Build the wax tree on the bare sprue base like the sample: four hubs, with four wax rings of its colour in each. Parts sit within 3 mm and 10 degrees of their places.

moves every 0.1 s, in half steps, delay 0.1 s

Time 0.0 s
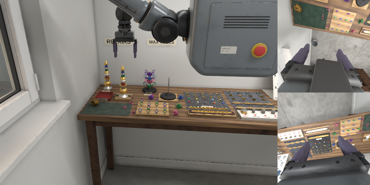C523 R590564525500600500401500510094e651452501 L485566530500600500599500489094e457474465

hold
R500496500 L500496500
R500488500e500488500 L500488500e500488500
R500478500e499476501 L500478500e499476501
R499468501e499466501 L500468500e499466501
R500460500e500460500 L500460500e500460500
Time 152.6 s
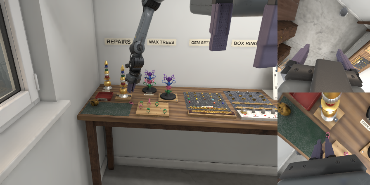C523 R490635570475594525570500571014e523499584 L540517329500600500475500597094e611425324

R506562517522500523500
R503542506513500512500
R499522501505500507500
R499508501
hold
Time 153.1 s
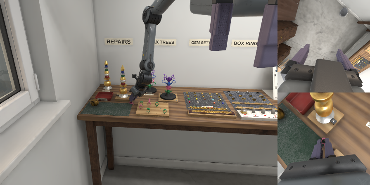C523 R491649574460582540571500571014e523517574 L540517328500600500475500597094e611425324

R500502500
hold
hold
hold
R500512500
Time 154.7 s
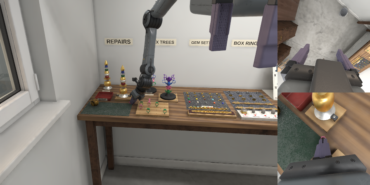C523 R491655574459582540570500571002e523522570 L540517328500600500475500597094e611425324

R493496439
R493498437e485508481
R494500438
R493500439
R495502446
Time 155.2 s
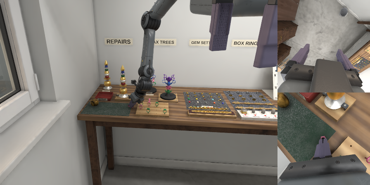C523 R490654559459582540570500571002e521524566 L540516328500600500475500597094e611425324

R497504459500500500528
R498504479
hold
hold
hold
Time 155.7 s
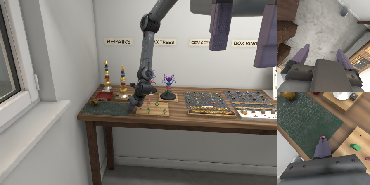C523 R489655550460582540570500571009e520526563 L541517328500600500475500597094e611425324

hold
R499500499499500499500
R500494500492500490500
R499490501484500482500
R497488503473500473500
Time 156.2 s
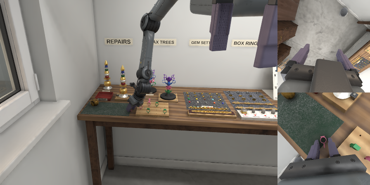C523 R489654550462584538570499571030e520525564 L541517328500600500475500597094e611425324

R499492501466498466500
R499492501463500461500
R499492501461500459500
R499494501460500458500
R501496501461500459500
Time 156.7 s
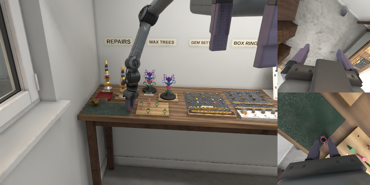C523 R488652550491599509570500571030e518516572 L540517328500600500475500597094e611425324

R499496499467500465500
R500496497472500472500
R501496499478500477500
R501498501484500482500
R499500499
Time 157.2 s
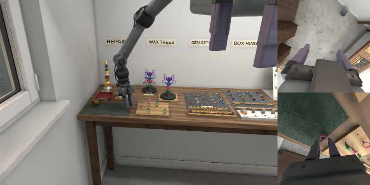C523 R489651551521596480570500571030e512519565 L541517329500600500475500597094e611425324

hold
R501500501500500500500
hold
hold
hold
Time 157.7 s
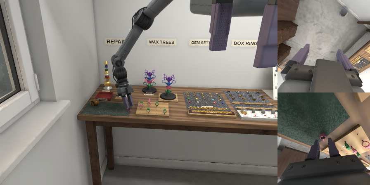C523 R488651551524594476570500571030e511520562 L541517328500600500475500597094e611425324

R499512501
R497522503
R499524499
R500520500500498500491
R500512500
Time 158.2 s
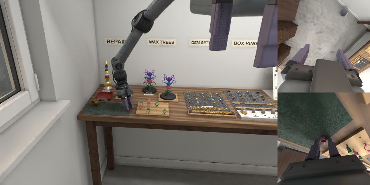C523 R488655551525594476570500572030e510524557 L540517328500600500475500597094e611425324

hold
hold
hold
hold
R501500501
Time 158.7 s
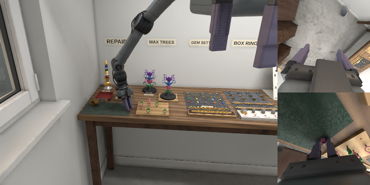C523 R488656551525594476569500572022e510525555 L540517329500600500475500597094e611425324

R503484503506502505500
R508464510516502512500
R516452533527502521500
R525454547531502528500
R538460562534502534500
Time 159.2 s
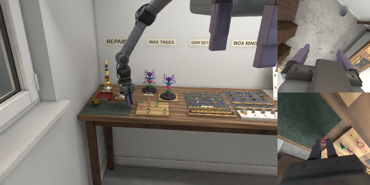C523 R491648556513599490571498571022e515515570 L540517328500600500475500597094e611425324

R550466570537502536500
R567470566540502536500
R578474551540502539500
R584478533539502538500
R589484518534502534500
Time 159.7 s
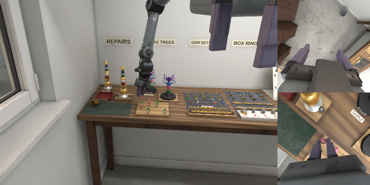C523 R508639572479594527573497568022e529502585 L540517328500600500475500597094e611425324

R588490501531502531500
R587496493530502527500e505578459
R586504486528502526500e492602431
R581510482528500528500e498626401
R582518478531500528500e515636373
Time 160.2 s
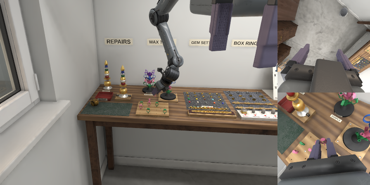C523 R532637572458574552576497565022e533517578 L540517329500600500475500597094e611425324

R565528476530500530500
R544534475527498530500
R523532480519498520500
R505526488511500512500
R494516497
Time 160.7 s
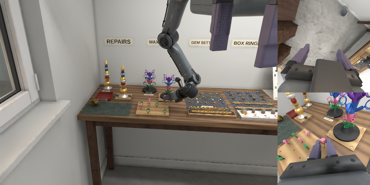C523 R546644567444549567576500565022e544544551 L541517328500600500475500597094e611425324

hold
R499504499
hold
hold
hold
hold
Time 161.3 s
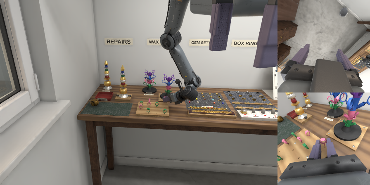C523 R546646567443548567576500564022e548546549 L540517328500600500475500597094e611425324

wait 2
R500504497500498500500
R501506496497498500500
R501510496
R500512500500500500500
R500512500
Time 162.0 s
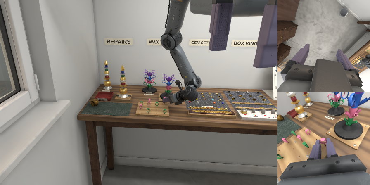C523 R546647566443549566576501565022e549546549 L540517328500600500475500597094e611425324

R500512500
R500508500
hold
hold
hold
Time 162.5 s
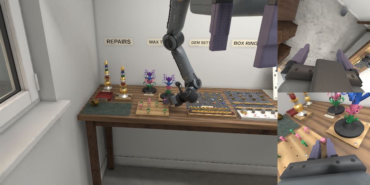C523 R546649566443549566576501565022e551546548 L541517328500600500475500597094e611425324

R499500501500500500505
hold
R500500500
hold
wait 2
R507494493499500499500
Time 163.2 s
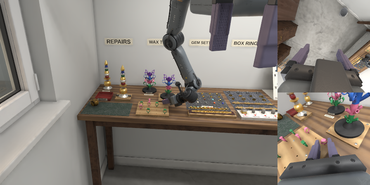C523 R546649566443549566576501565027e551546548 L540517328500600500475500597094e611425324

R517484478498498493500
R515478468495496482496
R501474466490494464500
R482474473486490453500
R462478479485488451500
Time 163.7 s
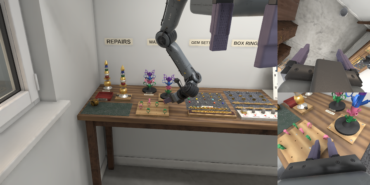C523 R548644559452563561572489568023e542543552 L541517328500600500475500597094e611425324

R451484480482488454500
R444488484481486461500
R444490490483486465500
R449492491483488468500
R447492493481488467500
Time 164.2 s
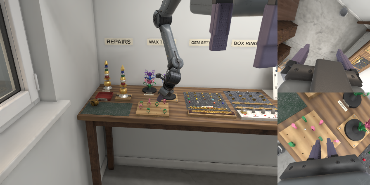C523 R535640555474586545557476579023e538520578 L541517328500600500475500597094e611425324

R446492494481486467500e507460528
R443492494480486466500e498474514
R439492490477482460500
R427492488474480455500
R424494485469478453500
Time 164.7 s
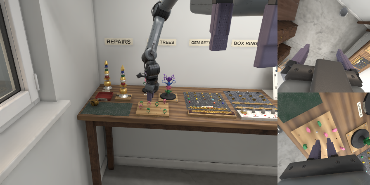C523 R519638553500597525535477591023e537511584 L541517328500600500475500597094e611425324

R431500481465478455500
R447512481467482459500
R464520483470484465500
R485524489479488476500
R501524496489494488500
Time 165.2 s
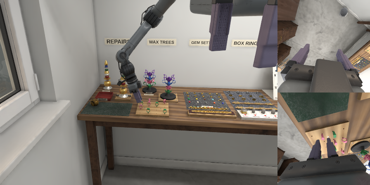C523 R504641548534594498513497599023e524519573 L540517328500600500475500597094e611425324

R507518498496498496500
hold
hold
R501502501
R501502501
